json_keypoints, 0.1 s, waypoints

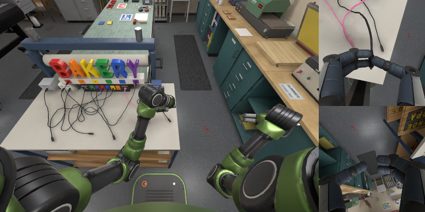R 423 -487 155, 49 11 -86, 11 98 19, 18, tips 0 -18 130, 12 17 130, -12 17 130. L 483 -23 169, 32 8 -94, 13 -99 -3, 2, tips 0 8 125, 12 -10 130, -12 -11 130. Base. Head 0 55. Camera 105 -2 740, 57 0 -82, 0 -100 0
{"right": {"points": [363.8, -500.7, 258.3, 420.8, -505.3, 151.1, 424.9, -468.6, 158.3], "thumb": [0.0, -17.9, 129.6], "index": [11.5, 16.9, 130.2], "middle": [-11.5, 16.9, 130.0]}, "left": {"points": [444.7, -31.9, 282.6, 484.8, -33.5, 168.9, 481.9, -12.2, 169.6], "thumb": [0.0, 8.1, 124.9], "index": [11.5, -10.1, 129.6], "middle": [-11.5, -11.1, 130.4]}, "base": [0.0, 0.0, 0.000], "head": [-0.001, 0.960]}

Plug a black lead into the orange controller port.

{"right": {"points": [364.6, -499.8, 259.3, 420.8, -504.7, 151.7, 424.9, -467.6, 158.8], "thumb": [0.0, -18.0, 129.4], "index": [11.5, 17.6, 130.3], "middle": [-11.5, 17.6, 130.2]}, "left": {"points": [426.5, -29.7, 315.9, 490.3, -28.4, 213.8, 493.1, -9.1, 217.8], "thumb": [0.0, -7.9, 113.6], "index": [11.5, 4.7, 119.7], "middle": [-11.5, 5.5, 119.3]}, "base": [0.0, -0.2, 0.000]}
